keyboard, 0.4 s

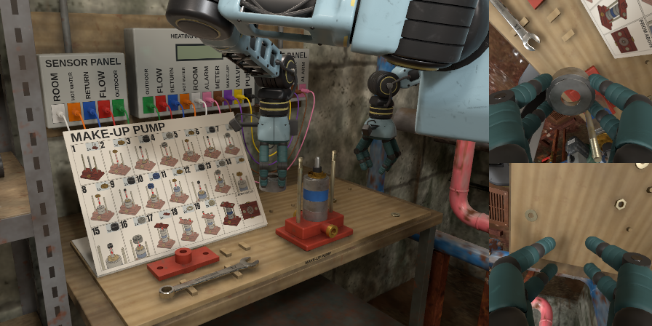R 357 339 1128, -1 100 0, -77 -1 64, 33, tips 18 -25 131, 19 25 131, -19 25 132, -19 -24 131. L 59 287 875, 0 100 0, 5 0 100, 39, tips 19 27 130, 19 -28 131, -19 -28 131, -19 29 131. Base. Camera 464, 0 28 96, 100 0 0

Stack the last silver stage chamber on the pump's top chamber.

R> x1 L> d44 r59 w33 e27 x15
